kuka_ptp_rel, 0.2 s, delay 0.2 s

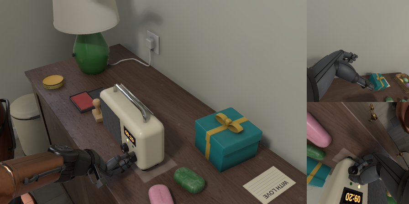R joints 91 85 43 111 -28 -23 120, 436 -343 55, 100 -4 -1, 1 31 -95, 26, tips 12 19 104, 17 58 105, 3 58 104, -10 54 102. L joints 22 44 37 104 -52 -14 73, 586 -28 429, 7 -92 -39, -100 -8 1, 81, tips 13 10 103, 18 -89 104, 3 -89 105, -11 -90 102. Torso joints 272. Camera 140 -912 700, 45 68 -58, 83 -56 -2

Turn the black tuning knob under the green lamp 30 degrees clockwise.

R: PTP_REL {A1 0.32, A2 -2.92, A3 -3.25, A4 6.06, A5 0.63, A6 -7.88, A7 -4.05}
R: GRIP(42.7)
R: SET_middle({middle_x 0.0, middle_y 1.5, middle_z 0.3})
R: SET_ring({ring_x 0.0, ring_y 2.9, ring_z 0.1})
L: PTP_REL {A1 0.09, A2 0.10, A3 0.10, A4 -0.10, A5 -0.13, A6 0.09, A7 0.06}
